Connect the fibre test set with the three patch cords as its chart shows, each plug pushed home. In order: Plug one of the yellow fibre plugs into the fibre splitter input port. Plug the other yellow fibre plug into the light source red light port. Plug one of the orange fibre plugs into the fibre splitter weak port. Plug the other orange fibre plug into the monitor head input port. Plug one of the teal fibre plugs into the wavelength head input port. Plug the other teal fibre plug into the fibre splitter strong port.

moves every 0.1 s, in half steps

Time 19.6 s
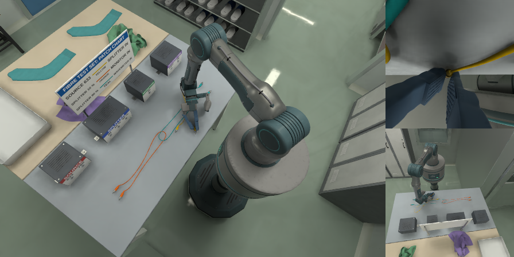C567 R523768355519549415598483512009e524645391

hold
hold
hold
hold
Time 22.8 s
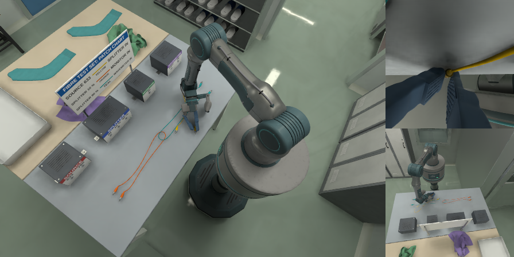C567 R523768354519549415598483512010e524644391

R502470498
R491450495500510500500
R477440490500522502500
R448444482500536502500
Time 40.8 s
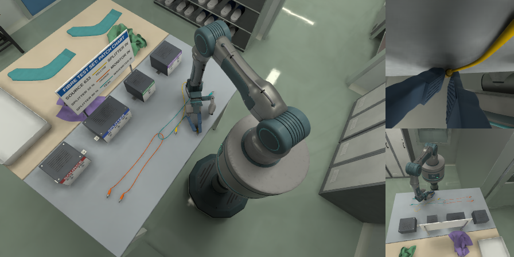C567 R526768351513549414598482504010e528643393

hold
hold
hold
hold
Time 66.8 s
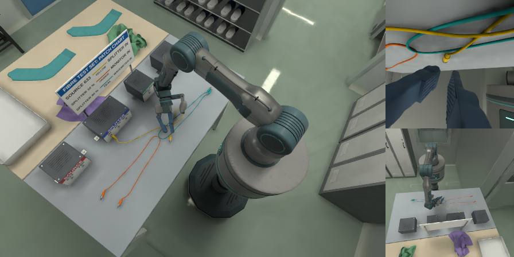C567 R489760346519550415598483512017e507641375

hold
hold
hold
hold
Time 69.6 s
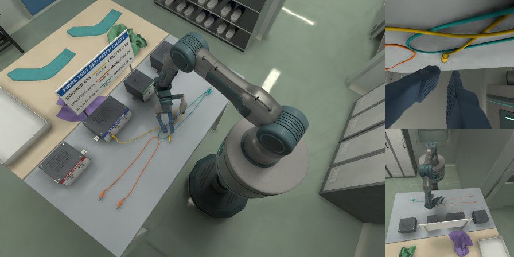C567 R489760346519550415598483512017e507641375

hold
hold
hold
hold
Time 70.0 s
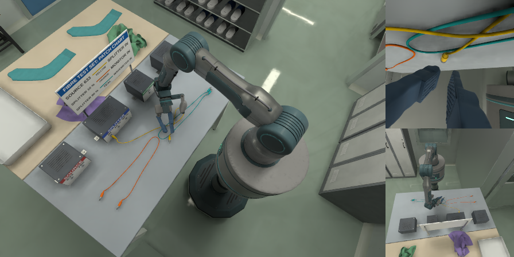C567 R489760346519550415598483512017e507641375

hold
hold
hold
hold
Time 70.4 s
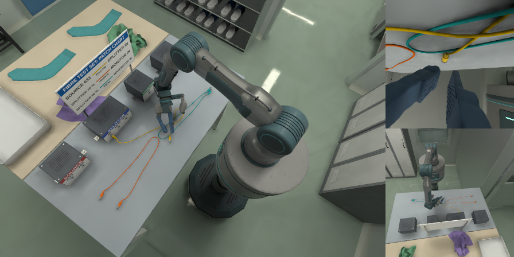C567 R489760346519550415598483512017e507641375

hold
hold
hold
hold
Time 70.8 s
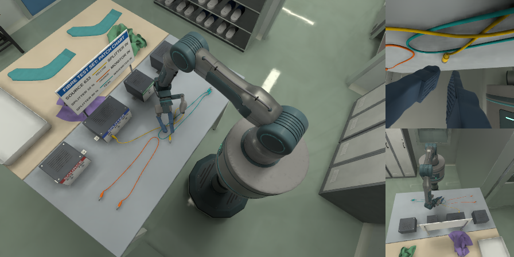C567 R489760346519550415598483512017e507641375

hold
R501502490500500500511
R500506480
R499510466500500498500
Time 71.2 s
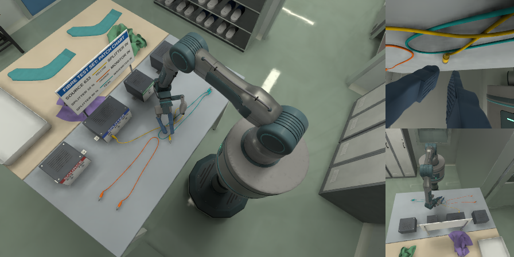C567 R489761345519550415598483512025e506642374

R501514460
R503520470
R505524485
R506522495
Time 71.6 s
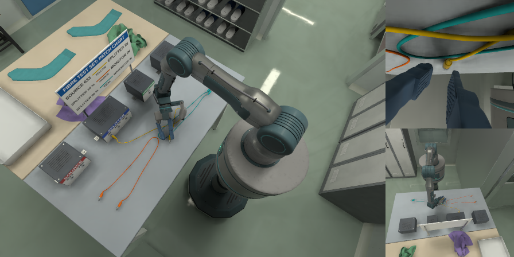C567 R489765339520549415598482512028e504645372

R506518497
R504510500
hold
hold
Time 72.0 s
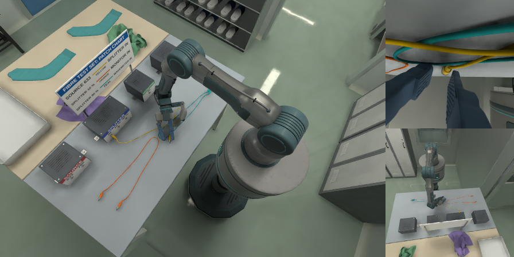C567 R489767339519549415598484512028e504647372

hold
hold
hold
hold
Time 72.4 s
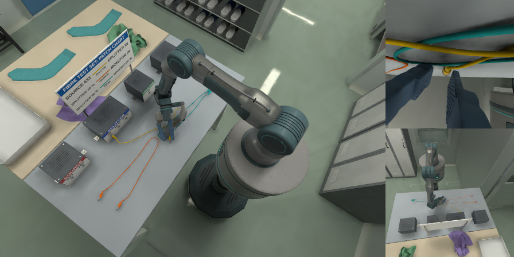C567 R489767339519549415598484512028e504647372

R502512498502500494478
R500518498
R502518498
R506514498
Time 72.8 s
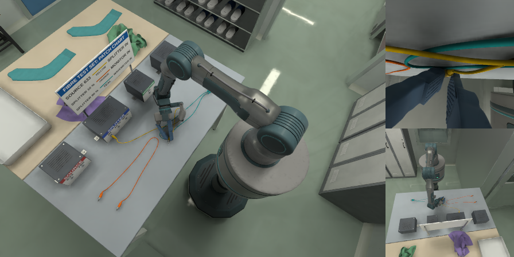C567 R488768339519549415598484513010e504648372

hold
hold
hold
hold
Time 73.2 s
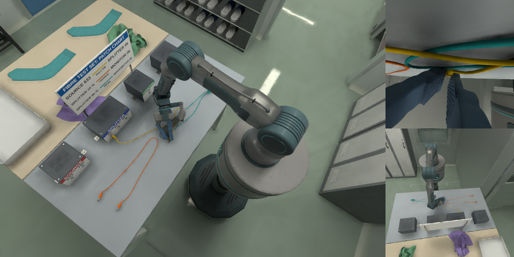C567 R488768339519549415598483513010e504649372

hold
hold
hold
hold
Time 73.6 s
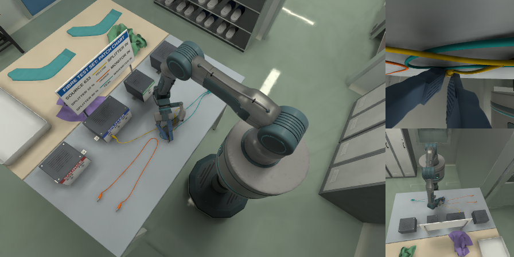C567 R488768339519549415598483513010e504649372

hold
hold
hold
hold
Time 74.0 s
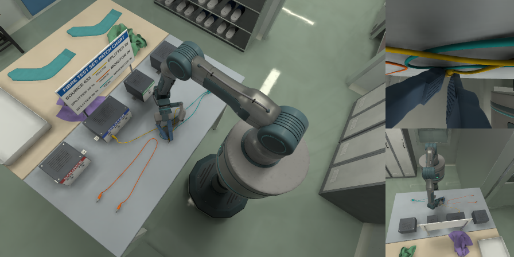C567 R488768339519549415598483513010e504649372

hold
hold
hold
hold
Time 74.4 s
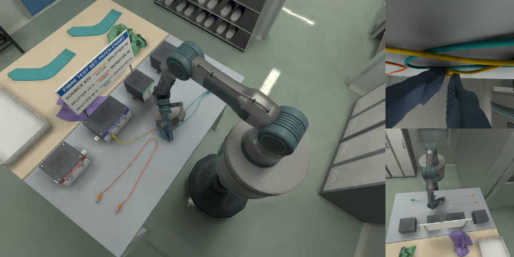C567 R488768339519549415598483513010e504649372

R508500497
R506484498
R497460492502506496500
R483442486502514500497
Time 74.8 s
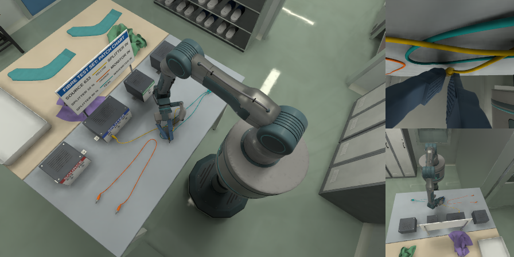C567 R488766339519549415598482512009e504644372

R456446469502526502500
R430458450501538504500
R410468436501548504500
R401470433503556503500
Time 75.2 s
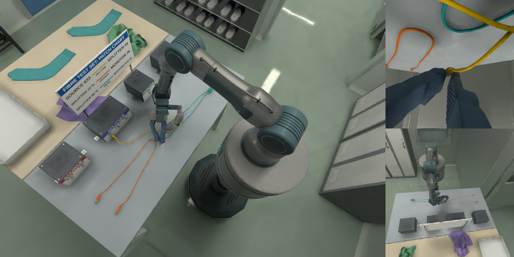C567 R474755329496551414598484486008e502633367

R402476434504558505500
R404482437504558505500
R407488441503558505500
R410490444504560505500
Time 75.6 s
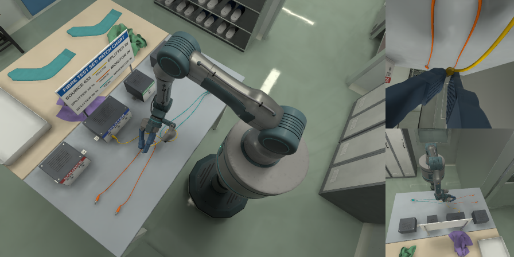C567 R453752316461552424584487447008e497625355

R414496448507560505500
R416498449507560504500
R417500448508558503500
R416502449507558504500
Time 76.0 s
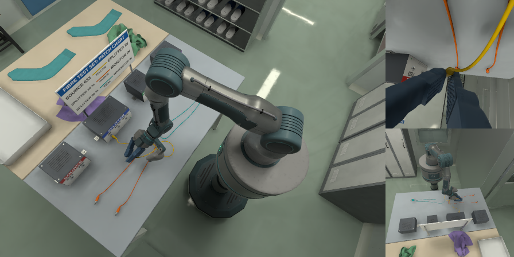C567 R435751305433554449555491417008e490622334

R418502450507560504500
R420502452507560503500
R419500450508560502500
R417500448508560502500
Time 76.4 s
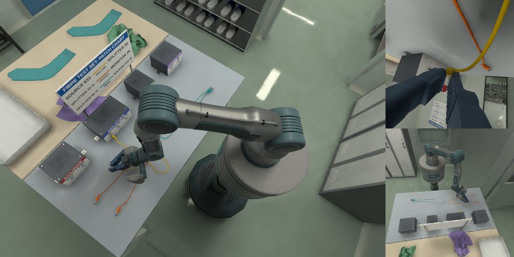C567 R417752294417554484516496401008e486623305

R418502446508558501500
R417502446506556500500
R419502449506554500500
R421504449504550499500
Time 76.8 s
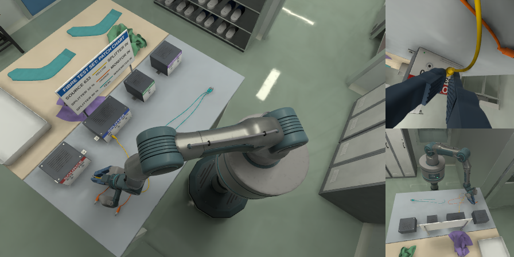C567 R399753283418554520477500403008e488630281

R420506460504544499500
R415510480504536499500
R422510499502526499500
R446508512
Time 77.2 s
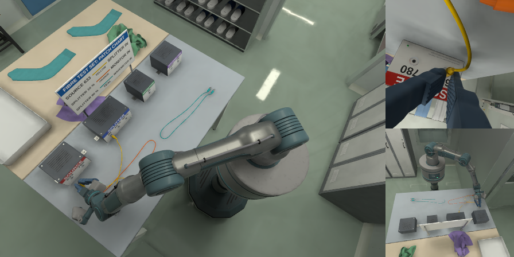C567 R382756278427555542451502413008e489649273

R471502513
hold
hold
hold
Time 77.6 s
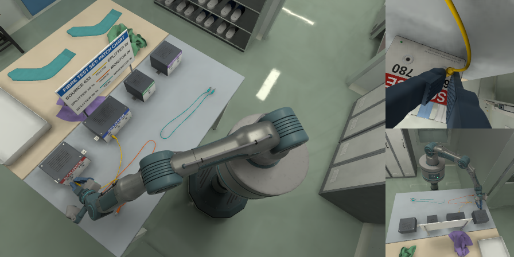C567 R378757280428554543451502413008e488653275

hold
R502496504
hold
R503494505
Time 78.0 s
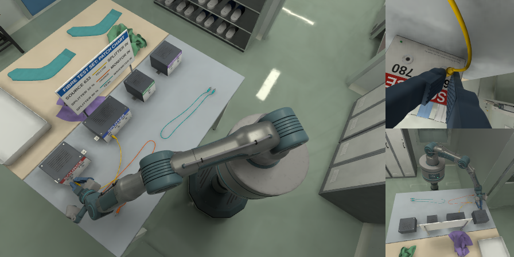C567 R378757280427554542451502413008e488653275

R506494506
hold
R504496503
hold
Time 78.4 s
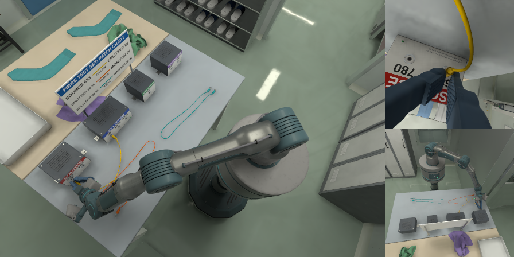C567 R378756280427554542451502413008e488652275

hold
hold
hold
hold
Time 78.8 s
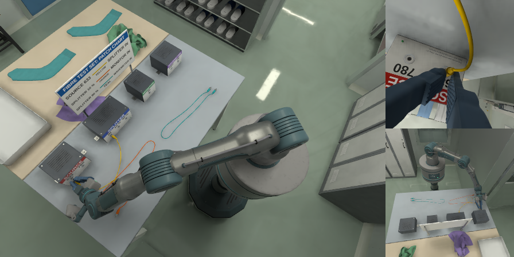C567 R378756281427554542451502413008e488652275

hold
hold
hold
hold
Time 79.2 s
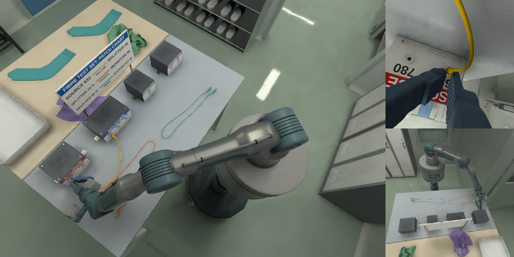C567 R378756280427554542451502413008e488652275

hold
hold
hold
hold
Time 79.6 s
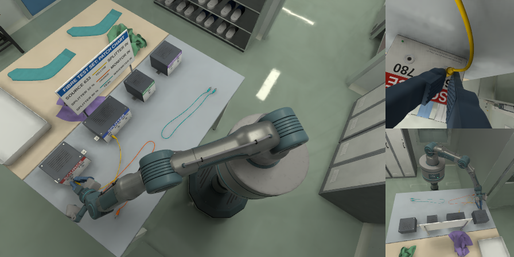C567 R378756280427554542451502413008e488652275

hold
hold
hold
hold
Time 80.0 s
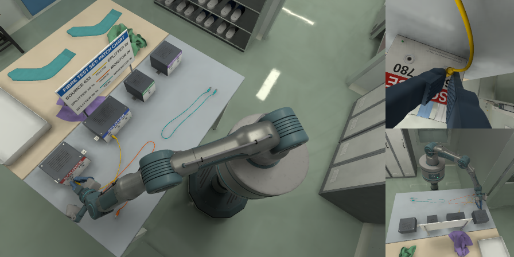C567 R378756280427554542451502413008e488652275

hold
hold
hold
hold
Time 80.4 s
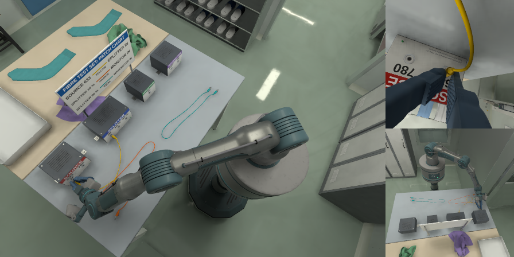C567 R378756280427554542451502413008e488652275

hold
hold
hold
hold
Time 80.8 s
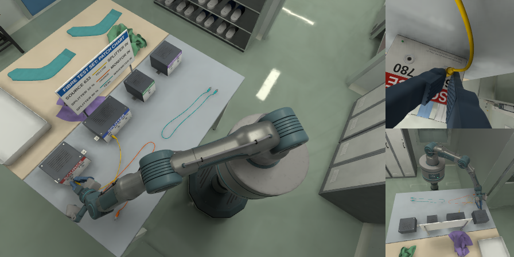C567 R378756280427554542451502413008e488652275

hold
hold
hold
hold
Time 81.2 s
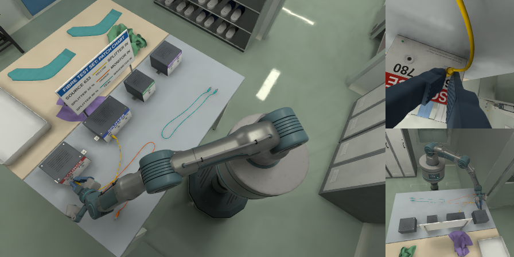C567 R378756280427554542451502413008e488652275

hold
hold
hold
hold
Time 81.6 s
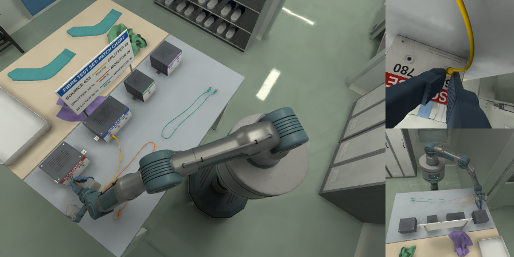C567 R378756280427554542451502413008e488652275

hold
hold
hold
hold
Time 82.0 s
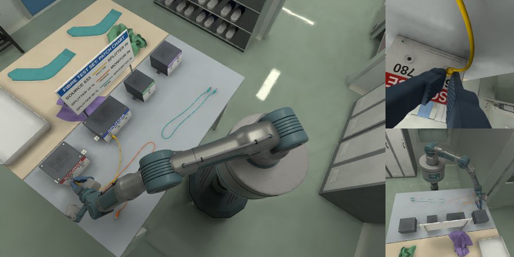C567 R378756280427554542451502413008e488652275

hold
hold
hold
hold
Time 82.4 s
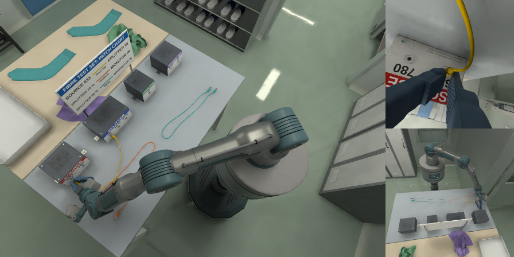C567 R378756280427554542451502413008e488652275

hold
hold
hold
hold
